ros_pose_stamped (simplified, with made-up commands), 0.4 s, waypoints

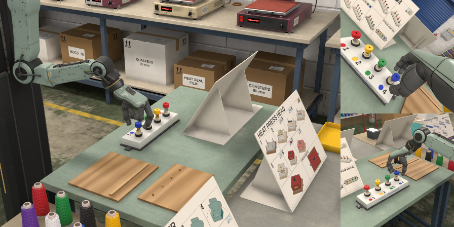R 463 126 97, 0 0 -100, 95 32 0, 50, tips 19 22 149, 31 90 150, 8 91 150, -14 49 80. Base. Camera 1587 -1248 988, -52 74 -43, 82 57 -2
pose: {position: {x: 0.4633, y: 0.1263, z: 0.0968}, orientation: {x: -0.582, y: -0.813, z: 0.000, w: 0.001}}
gripper: {position: 0.0497}
thumb: {thumb_x: 0.0189, thumb_y: 0.0218, thumb_z: 0.1485}
index: {index_x: 0.0308, index_y: 0.0904, index_z: 0.1502}
middle: {middle_x: 0.0082, middle_y: 0.0907, middle_z: 0.1501}
ring: {ring_x: -0.0136, ring_y: 0.0485, ring_z: 0.0796}
base: {forward: 0.0000, left: 0.0000, turn_left: 0.000}

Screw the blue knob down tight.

pose: {position: {x: 0.4633, y: 0.1263, z: 0.1028}, orientation: {x: -0.584, y: -0.812, z: -0.002, w: -0.001}}
gripper: {position: 0.0501}
thumb: {thumb_x: 0.0182, thumb_y: 0.0217, thumb_z: 0.1490}
middle: {middle_x: 0.0082, middle_y: 0.0906, middle_z: 0.1501}
ring: {ring_x: -0.0136, ring_y: 0.0486, ring_z: 0.0799}
base: {forward: 0.0004, left: -0.0001, turn_left: 0.000}
